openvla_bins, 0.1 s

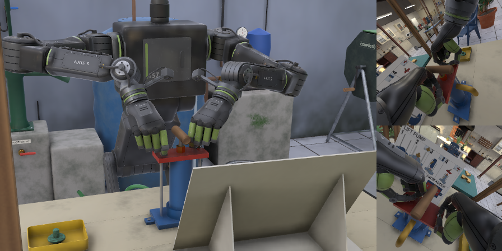R -67 72 1195, 17 92 34, 38 26 -89, 2, tips 16 35 106, 18 58 108, 6 45 63, -10 41 57, -22 41 51. L 21 61 1228, -21 95 24, 48 -11 87, 0, tips 20 -41 105, 20 -51 107, 6 -45 65, -10 -42 58, -22 -41 53. Base. Camera 612, 1 -95 -30

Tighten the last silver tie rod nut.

128 128 128 128 128 128 16 128 126 128 128 130 128 128 128 128 128 128 128 128 128 128 128 128 128 128 128 128 18 128 132 128 127 123 129 128 128 131 128 128 128 128 129 130 128 128 128
